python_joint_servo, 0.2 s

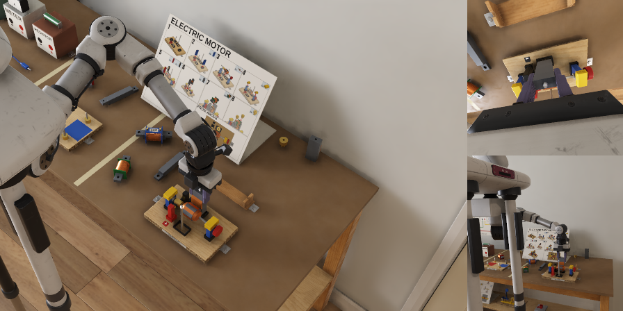R joints -19 102 102 123 86 73 -102, 548 -262 906, 0 0 -100, -1 -100 0, 36. Torso joints 684. Base. Camera -203 -895 2277, 52 37 -77, 63 -78 5
arm.servo_j([-0.334, 1.783, 1.788, 2.149, 1.509, 1.273, -1.776])
arm.gripper.move(0.036)
torso.move(0.684)
base.move(0.000, 0.000, 0.000)

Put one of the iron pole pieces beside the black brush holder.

arm.servo_j([-0.326, 1.768, 1.814, 2.140, 1.535, 1.261, -1.779])
arm.gripper.move(0.026)
